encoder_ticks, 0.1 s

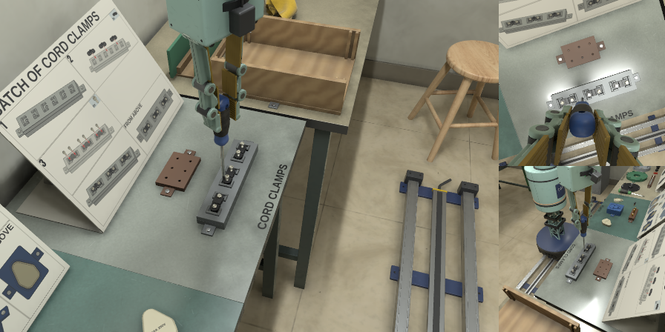R joints 43 38 95 0 46 -17, 622 -553 225, 0 0 -100, -44 -90 0, 32. Torso joints 145. Camera 394 28 726, 21 -67 -71, -96 -29 0
2538,2483,3134,2048,2573,1852,32,145

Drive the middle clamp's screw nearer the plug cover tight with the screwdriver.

2542,2488,3123,2041,2579,1626,0,145
